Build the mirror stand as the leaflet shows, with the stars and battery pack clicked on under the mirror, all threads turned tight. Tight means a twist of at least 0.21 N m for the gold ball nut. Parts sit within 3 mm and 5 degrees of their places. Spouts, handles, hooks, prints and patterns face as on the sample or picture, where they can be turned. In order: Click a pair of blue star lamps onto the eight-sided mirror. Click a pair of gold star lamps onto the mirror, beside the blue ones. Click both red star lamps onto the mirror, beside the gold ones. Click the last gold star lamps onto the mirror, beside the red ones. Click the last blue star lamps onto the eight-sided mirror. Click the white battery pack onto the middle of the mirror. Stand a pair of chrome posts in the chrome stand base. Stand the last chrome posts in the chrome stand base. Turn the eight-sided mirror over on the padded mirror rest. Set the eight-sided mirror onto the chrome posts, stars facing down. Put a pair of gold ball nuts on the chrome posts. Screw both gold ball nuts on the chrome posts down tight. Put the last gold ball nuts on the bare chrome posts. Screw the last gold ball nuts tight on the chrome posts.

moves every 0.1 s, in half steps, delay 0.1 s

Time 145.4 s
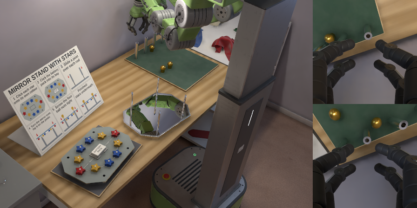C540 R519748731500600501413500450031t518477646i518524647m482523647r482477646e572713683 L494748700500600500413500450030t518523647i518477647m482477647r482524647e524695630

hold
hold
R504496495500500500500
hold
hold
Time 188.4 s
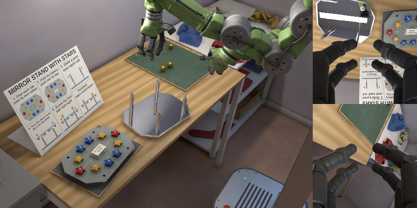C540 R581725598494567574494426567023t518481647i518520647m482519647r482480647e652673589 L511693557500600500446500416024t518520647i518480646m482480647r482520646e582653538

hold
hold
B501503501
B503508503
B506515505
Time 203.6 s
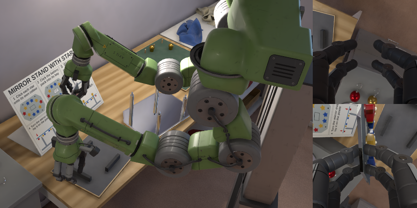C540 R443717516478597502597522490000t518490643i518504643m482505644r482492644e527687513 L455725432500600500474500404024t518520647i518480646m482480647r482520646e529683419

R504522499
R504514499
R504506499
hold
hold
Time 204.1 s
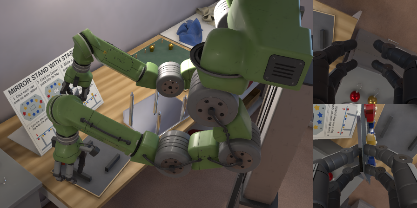C540 R443723516478597502597522490000t518490643i518504643m482505644r482492644e529690513 L455725433500600500474500404024t518520647i518480646m482480647r482520646e529683419

hold
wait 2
R504492501
R504490501
hold
hold
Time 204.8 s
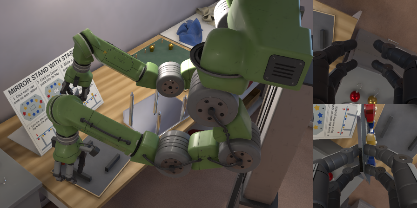C540 R443722516478597502597523490000t518490643i518504643m482505644r482492644e529690513 L455725433500600500474500404024t518520647i518480646m482480647r482520646e529683419

hold
R504494499
R504498499
R502500499
R502500499
R504504499t500532478i500455454r500551445
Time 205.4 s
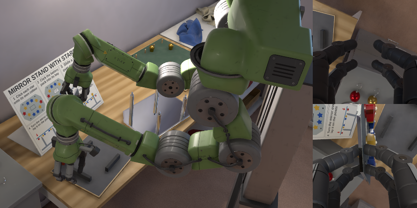C540 R443723516477597502597523490000t518490643i518504643m482505644r482491644e529690513 L456725432500600500474500404024t518520647i518480646m482480647r482520646e529682419

R502494501
R502492501
hold
hold
R504494499
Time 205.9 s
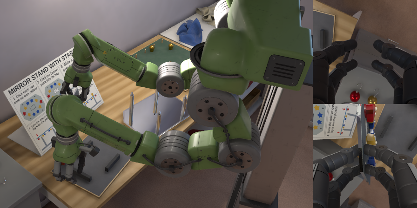C540 R443723516478597502597522490000t518490643i518503643m482505644r482491644e529690513 L455725433500600500474500404024t518520647i518480646m482480647r482520646e529683419

hold
R507494498
R519496497501500504500
R535502495500500508500
R556508493501500513500
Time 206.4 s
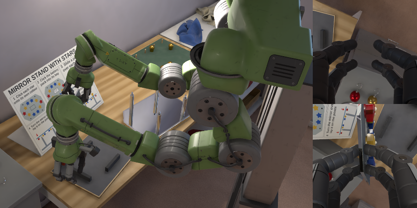C540 R445723516476597503597524490000t518490643i518503643m482505644r482491644e531691512 L455725432500600500474500404024t518520647i518480646m482480647r482520646e529683419

R572516489500500515500
R577524491501500517500
R577530491503498519500
R573536492502498521500
R569540492500500521500
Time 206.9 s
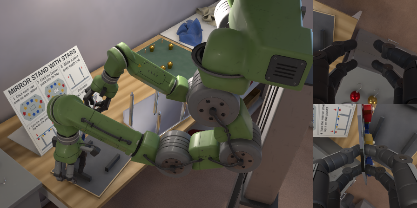C540 R463728514460591505591540492000t518490643i518504643m482505644r482492644e555701511 L456725432500600500474500404024t518520647i518480646m482480647r482520646e529682419

R566548494500500521500
R562554493501500519500t500531479
R558560492501500517500t500531480r500550447
R554564494501500517500
R550568493499498516500
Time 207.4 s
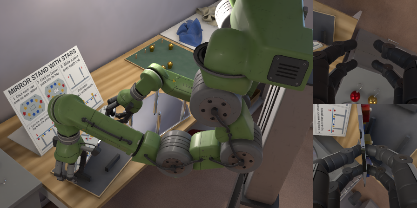C540 R480739512442582506581558492000t518491643i518504643m482505644r482492643e587706512 L456725433500600500474500404024t518520647i518480646m482480647r482520646e529683419

R543566494500500515500
R543568494502500513500i500453453m500451446r500550449
R539572494502498513500t501530481i500453451m500451445
R535576495501498511500
R532574497500500508500t500528482i500452449
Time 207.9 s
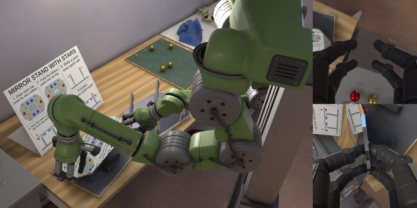C540 R491756511430572506571570493000t518492643i518506645m482506645r482492643e609701516 L456725433500600500474500404024t518520647i518480646m482480647r482520646e529683419

R523562498501500504500i500451447m500450443
R517548499501500502500
R511538499
R509536498502500499500t500526484i500450445m500449442r500550451
R506532500
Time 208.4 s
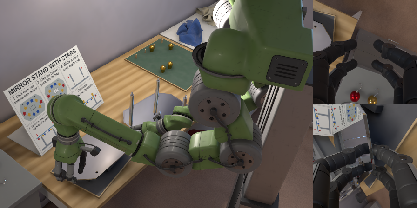C540 R496770510425566506566575493000t518494642i518507646m482508646r482492642e614700519 L456725432500600500474500404024t518520647i518480646m482480647r482520646e529683419

R506532500
R507530498501502496500
R507526498t500524485i500449443m500448440r500550453
R505516497499500496500
R502510499500500492500t500518490i500455460m500453458r500542469
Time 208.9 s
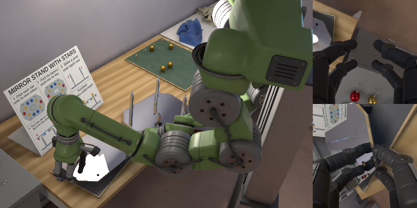C540 R498777511424564507564577493000t518494642i518508647m482509647r482492642e613701520 L456725432500600500474500404024t518520647i518480646m482480647r482520646e529683419

R502506499502500492500t500506497i500481490m500480489r500517492
Rt500499500i500499500m500499500r500500501
Rt500498500i500500499m500501499r500499500
Rt500497500i500500499m500501499r500498500
Rt500497501i500500499m500500499r500497501
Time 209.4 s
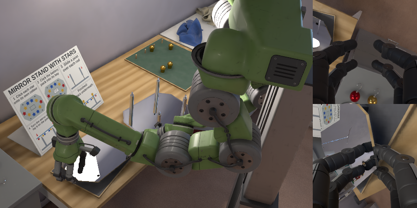C540 R498778511425566507566575494002t518493642i518512648m482513648r482492642e612701520 L456725433500600500474500404024t518520647i518480646m482480647r482520646e529683419

Rt500492502i500505499m500505499r500493502
Rt500484503i500516498m500515498r500485503
Rt500478504i500524497m500522498r500479504
Rt500480503i500523498m500522499r500479503
Ri500512500m500511500r500486502
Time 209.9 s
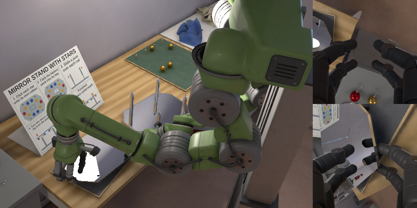C540 R498778510426567507566575494039t518473646i518529646m482529646r482475646e612701520 L456725433500600500474500404024t518520647i518480646m482480647r482520646e529682419

Ri500503501r500494501
Rt500499500i500498501m500499501r500498500
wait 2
Rm500499500
hold
R498500499
hold
R500500500
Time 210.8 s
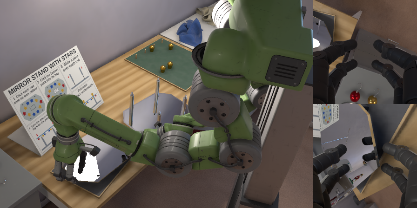C540 R498778510426567507566575494053t518465647i518535647m482535647r482465647e612702520 L456725433500600500474500404024t518520647i518480646m482480647r482520646e529683419

hold
hold
R515500498
R528496497
R530482498
R526462497
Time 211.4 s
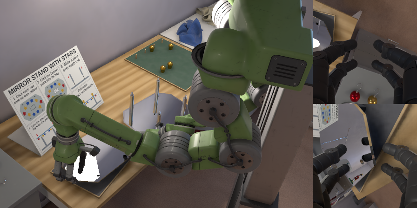C540 R501777510426567507567574494053t518465647i518535647m482535647r482465647e615699523 L456725432500600500474500404024t518520647i518480646m482480647r482520646e529683419

R518436497
R511420499
R504430499
R502454499
R501476498
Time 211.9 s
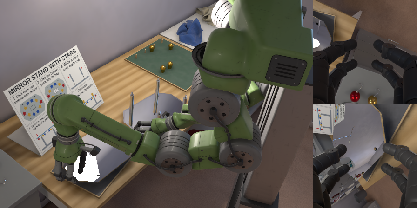C540 R505761510426567507567574494053t518465647i518535647m482535647r482465647e621694528 L456725433500600500474500404024t518520647i518480646m482480647r482520646e529683419

hold
hold
hold
R472454496494504500500t500501500i500499500m500499500r500501500 L498504499500494500500t500505500i500494500m500494500r500506500
R441410494487508501500 L492510500501488498500t500511500i500489500m500489500r500511500
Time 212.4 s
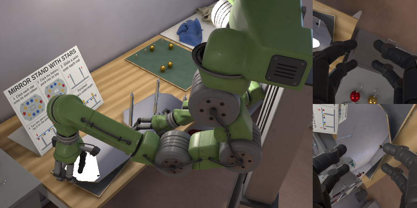C540 R502756510426567507566575492053t518465647i518535647m482535647r482465647e620694526 L456725433500600500475500403026t518521647i518479647m482479647r482521647e528683419

R428392496479510500500 L485518500501482498500t500513500i500487500m500487500r500513500
R426392504473514501500 L480524498503476497500r500510500
R424392512465518500500 L475530499503466497500
R426394520457522498500 L470536502503458497500
R427394529449526496500 L463546504504450495500i500499500
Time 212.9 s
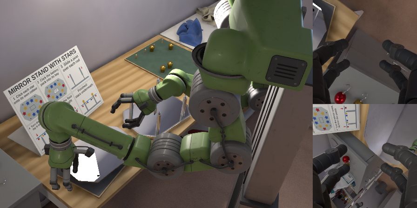C540 R485730510426568500564569466052t518466647i518534647m482534647r482466647e609700514 L451731433503600502497502400051t518534647i518467647m482467647r482533647e524686420

R434400535442530492500 L458554503504442495500
R443414540437534486500 L453560503504436493500
R456428544437538482500 L451562503504432493500
R471448544438540478500 L449564502504430493500
R484466543439542474500 L451564503505430495500
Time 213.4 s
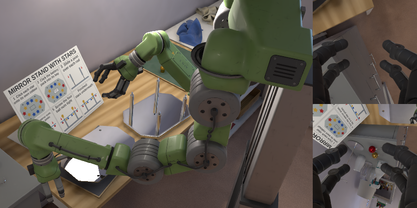C540 R469707520431571484551531419052t518466647i518534647m482534647r482466647e575706510 L438747434508599508552503415052t518534647i518467647m482467647r482534647e511693420

R494482542440544470500 L458558503505436495500
R501494540443544467500 L464550502503444497500
R505506535448546462500 L475538501502458499500
R506516529453548460500 L484524499502474499500
R506526523458550459500e459506526 L494510498502488501500e490496499
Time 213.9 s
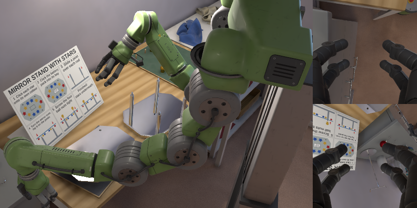C540 R468705531445578471512472405052t518466647i518534647m482534647r482466647e558703519 L428761434507599515586501450052t518534647i518466647m482467647r482534647e501695420

R507532519460554457500
R507538512464556457500
R507542504469556456500
R507548498473558455500
R505554491477560456500
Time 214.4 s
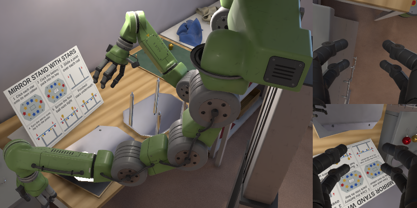C540 R469715534461586467450450429052t518466647i518534647m482534647r482466647e551703523 L427761434507599516588502453052t518534647i518466647m482467647r482534647e500695419

R502558484483562458500
R500562477487564459500
R499564473493568460500
R499566466496570463500
R497570458497570466500 L502498501
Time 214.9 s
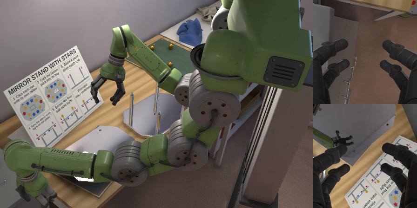C540 R470734528480595475404476486052t518466647i518534647m482534647r482466647e549707520 L427762434507599516588502453052t518534647i518466647m482467647r482534647e500695419

R497572451500570469500
R498574449503570474500
R499576452506564479500
R507578462506548485500
R511572476504530493500
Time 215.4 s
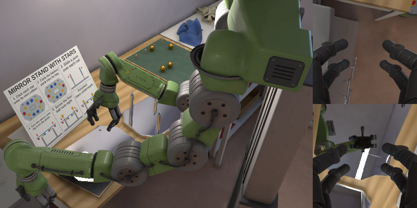C540 R469755516491599487409498541052t518466647i518534647m482534647r482466647e550710514 L427762434507599516588502453052t518534647i518466647m482467647r482534647e500695419

R511546491501516498500
hold
R504500501
hold
hold
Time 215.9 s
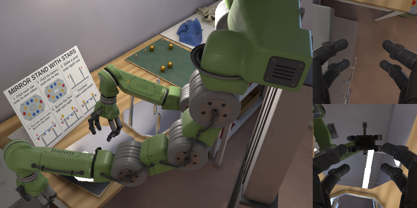C540 R470761515491599488412498548052t518466647i518534647m482534647r482466647e552711514 L427761435507599516588502453052t518534647i518466647m482467647r482534647e500695419

hold
L501500498
hold
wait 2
B498498495
B494493481
